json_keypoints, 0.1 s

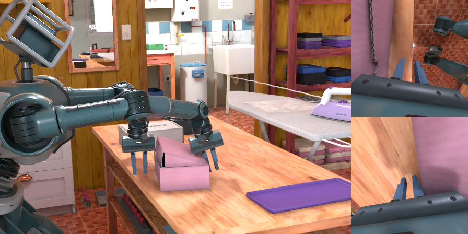R 629 -16 36, 24 0 -97, -97 3 -24, 17. L 377 10 35, 2 0 -100, -100 5 -2, 25. Base. Camera 243 -1706 577, 15 97 -20, 99 -16 -3
{"right": {"points": [600.1, -15.5, 152.3, 646.9, -16.5, 40.3, 611.5, -15.4, 31.4]}, "left": {"points": [375.3, 9.8, 155.3, 355.0, 11.0, 34.9, 399.9, 8.7, 35.8]}, "base": [0.0, 0.0, 0.000]}

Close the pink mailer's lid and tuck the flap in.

{"right": {"points": [598.3, -14.8, 144.5, 647.2, -16.5, 33.4, 611.5, -15.6, 23.8]}, "left": {"points": [376.2, 23.4, 198.9, 363.5, 23.7, 77.5, 408.3, 21.4, 81.1]}, "base": [0.0, -0.1, 0.000]}
